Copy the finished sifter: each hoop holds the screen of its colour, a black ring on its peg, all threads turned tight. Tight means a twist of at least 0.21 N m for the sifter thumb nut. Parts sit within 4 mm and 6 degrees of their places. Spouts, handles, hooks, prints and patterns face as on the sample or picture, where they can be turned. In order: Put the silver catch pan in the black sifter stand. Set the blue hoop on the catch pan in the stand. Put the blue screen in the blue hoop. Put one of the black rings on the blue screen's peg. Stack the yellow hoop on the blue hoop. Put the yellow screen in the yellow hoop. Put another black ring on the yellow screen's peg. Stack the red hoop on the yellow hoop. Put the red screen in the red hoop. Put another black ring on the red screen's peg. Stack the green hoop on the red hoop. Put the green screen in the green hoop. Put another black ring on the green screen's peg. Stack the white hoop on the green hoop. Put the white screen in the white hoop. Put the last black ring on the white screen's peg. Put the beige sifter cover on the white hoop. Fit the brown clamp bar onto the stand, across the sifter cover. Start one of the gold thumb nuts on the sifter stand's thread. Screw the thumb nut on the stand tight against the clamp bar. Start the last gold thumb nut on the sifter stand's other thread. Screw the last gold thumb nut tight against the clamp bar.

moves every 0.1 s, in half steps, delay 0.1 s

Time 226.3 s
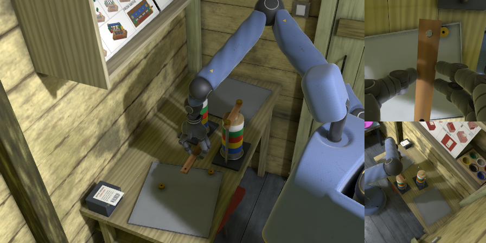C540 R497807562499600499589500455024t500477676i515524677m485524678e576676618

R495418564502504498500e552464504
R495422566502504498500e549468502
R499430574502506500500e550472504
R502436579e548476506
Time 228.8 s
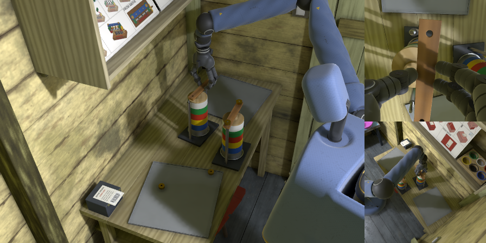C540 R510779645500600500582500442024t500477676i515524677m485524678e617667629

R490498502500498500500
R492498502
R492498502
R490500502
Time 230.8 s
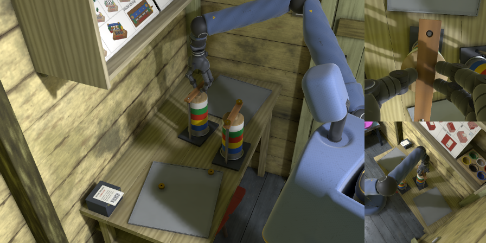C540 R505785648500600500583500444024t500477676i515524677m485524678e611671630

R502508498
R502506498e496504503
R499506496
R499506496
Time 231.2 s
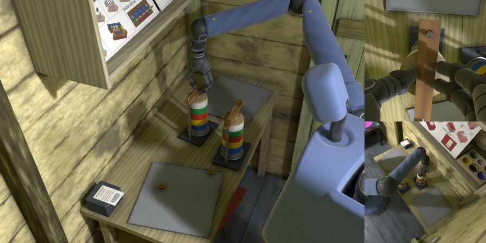C540 R505787649500600500583500444024t500477676i515524677m485524678e610672630

R501508496
R502508498
R502496498
hold
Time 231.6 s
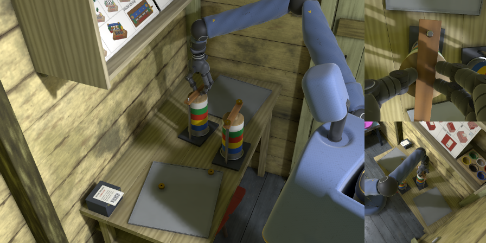C540 R505788648500600500583500444024t500477676i515524677m485524678e610672631

R499498496
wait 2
Ri500492498m500489496
Rt500511496m500490497
Rt500505499i500496500m500495499
R502498498500498500500t500499500i500501500m500501500
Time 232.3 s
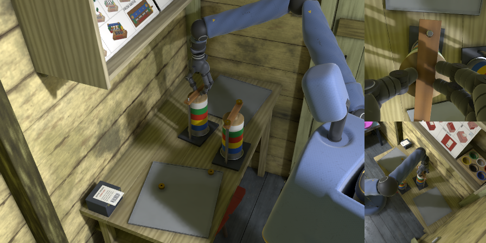C540 R505788648500600500583500444024t500477676i515524677m485523677e610672631

Rt500498500i500502500m500502500
Rt500497500i500503500m500503500
R499486496t500497500i500503500m500503500
R499470496500502500500
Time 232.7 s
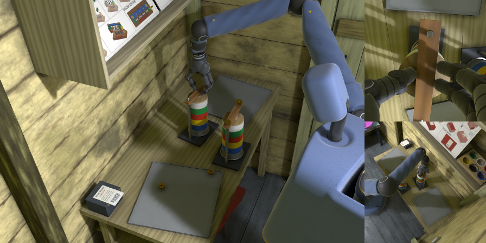C540 R505788648500600500584500445029t500474676i515526678m485526678e610672631

R495452485t500497500i500500499
R487440468500498500500t500499500i500499500m500499500
R472446444502492500500t500503499
R462464422502486500500t500501500i500501501m500500501e466478472
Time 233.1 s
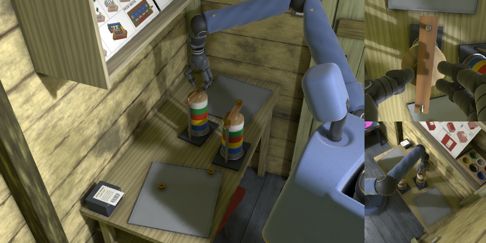C540 R504779645500600500584500445034t500471677i515528677m485528678e610668628

R455484407500482500500t500503499i500499500m500499500e458484474
R456498405500482500500t500499500i500499500e455492479
R457508409498480500500e454500483
R456518407498478500500
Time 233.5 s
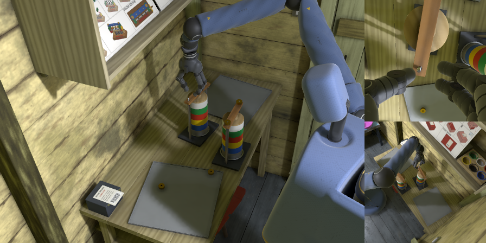C540 R494775627500600501590500456031t500474676i515527678m485527678e602663622

R459528408500478500500
R459536410500478500500
R460544412498476500500
R461550418498476500500e444522487
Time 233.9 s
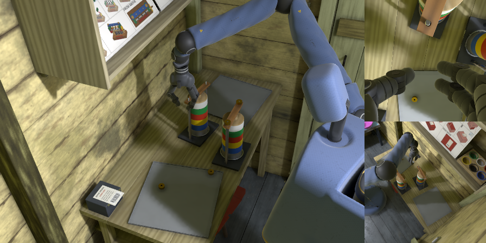C540 R485781608500600501596500472031t500472676i515527678m485526678e590664618

R464556422498476502500e444524485
R466560423498474502500
R466562425500474502500
R467562427500476500500
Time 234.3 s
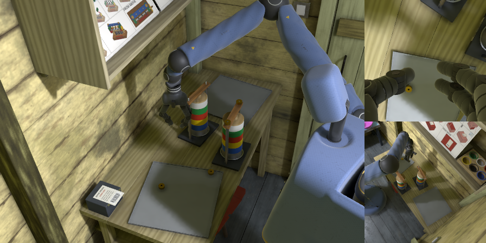C540 R476794590500600500600500491031t500472676i515527678m485526678e577669614

R467566427500476500500
R467564427498476502500
R467564427498476502500e438538476
R469566429500478500500e434536468
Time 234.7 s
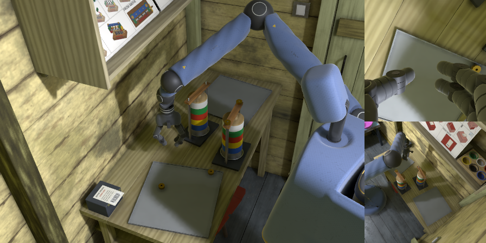C540 R469809575500600500600500510031t500472676i515527678m485526678e563677609

R467564429500478502500e434542467
R469566427500480502500e438546468
R472566434500482502500e443546469
R476566444498484500500e447548472
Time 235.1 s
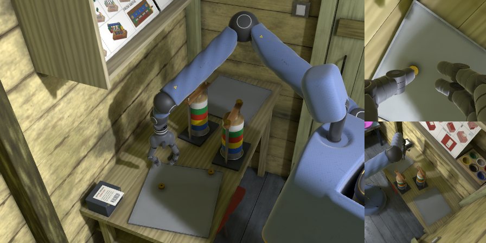C540 R461825560500600500596500527031t500472676i515527678m485526678e548685600

R481558459498486502500
R489552474500490502500
R495538485500494502500
R498526492
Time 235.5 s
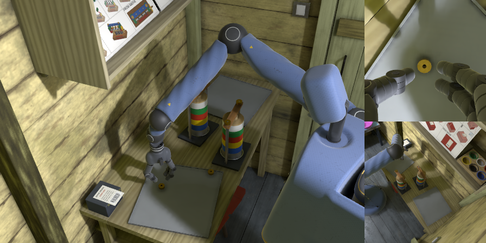C540 R457838551500600500593500537031t500472676i515527678m485526678e538694595

R500512498500498500500
R502504498
hold
hold
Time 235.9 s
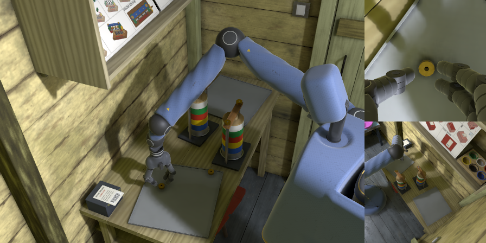C540 R456843550500600500592500538031t500472676i515527678m485526678e537696595

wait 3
R500498500
hold
hold
R502504498
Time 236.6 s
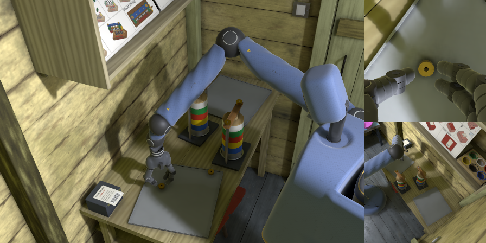C540 R456843550500600500592500538031t500472676i515527678m485526678e537696595

R501508496
R499514496
R500516498
R500516498
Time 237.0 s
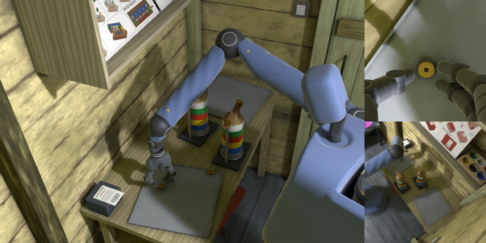C540 R456845550500600500592500538031t500472676i515527678m485526678e536698595

R500516498
R502514498
R502510498t500503500i500497500m500496500
R502504498t500504500i500496500
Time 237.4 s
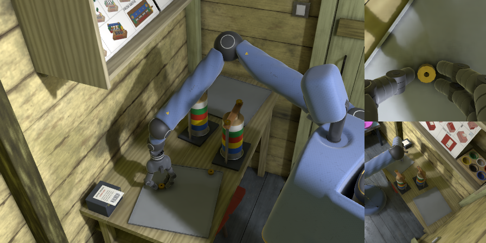C540 R456849550500600500592500538031t500472676i515527678m485526678e535701595

Ri500496500m500496500
R500500498t500504500i500496500m500496500
Rt500504500i500496500m500496500
Ri500496500m500496500
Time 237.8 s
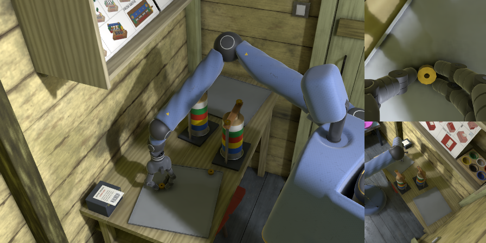C540 R456850550500600500592500538023t500476676i515523678m485522678e535701595

Rt500499500i500501500m500499500
Rt500503499i500498499m500498499
Rt500507497i500496498m500495498
Rt500509497i500494498m500494498
hold
R501496496t500507498
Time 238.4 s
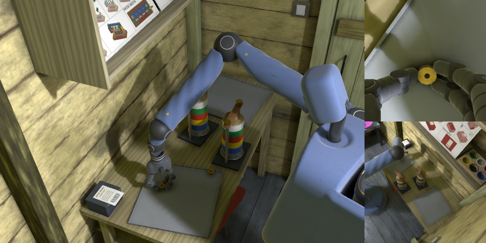C540 R456850550500600500592500538020t500478676i515521677m485521678e535701595

R501482496m500494498
R502464500
R505440505500498500500i500494499
R511422514500492500500e529444504
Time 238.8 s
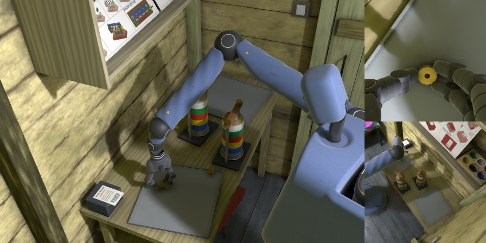C540 R457846550500600500592500538020t500479676i515521677m485521678e536699595

R521414531500488500500
R532414545500484500500
R540420557500482500500
R543426563500482500500
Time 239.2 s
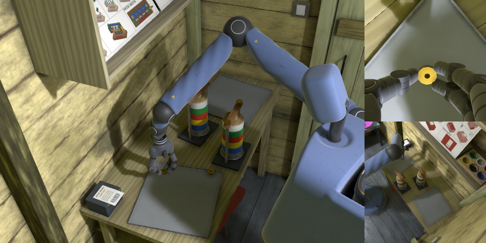C540 R461828557499600500589500546020t500479676i515521678m485520677e546685599

R545428562500480498500e566444521
R545430562502478498500
R543430563502478498500
R544430565502478500500
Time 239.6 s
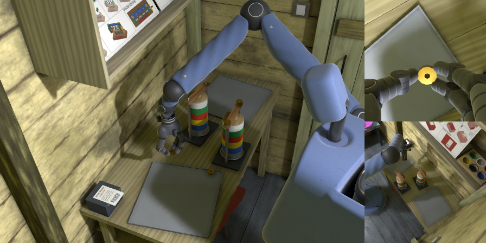C540 R471813571499600500580501559020t500479676i515521678m485520677e562671604

R546430564500478500500
R546430564500478498500
R544430565502478498500e566480525
R544434565502478498500e567486527
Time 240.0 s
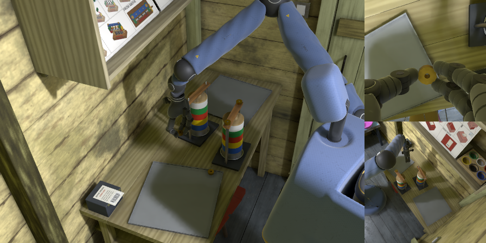C540 R482797586499600499569501572020t500479676i515521678m485520677e580661608

R545440572502476498500e566494532
R546444576502476498500e564500536
R545452579502478500500e561512539
R543460583502478500500e557516537
